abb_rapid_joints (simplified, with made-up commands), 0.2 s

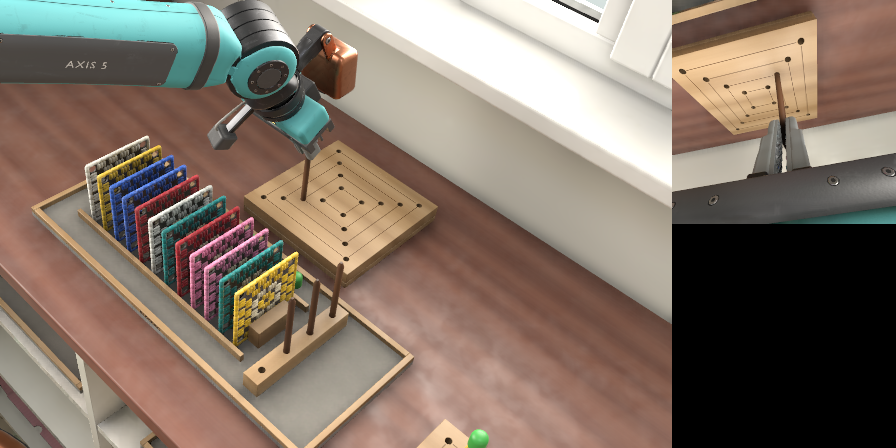R joints 24 -4 110 11 45 -21, 670 -240 927, 49 -8 -87, 15 99 0, 6. Camera -34 -667 1593, 64 33 -70, 55 -83 11
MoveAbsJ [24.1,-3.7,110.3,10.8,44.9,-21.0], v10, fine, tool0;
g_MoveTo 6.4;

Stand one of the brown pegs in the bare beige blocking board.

MoveAbsJ [24.0,-3.3,110.9,11.0,44.2,-21.2], v40, fine, tool0;
g_MoveTo 0.4;
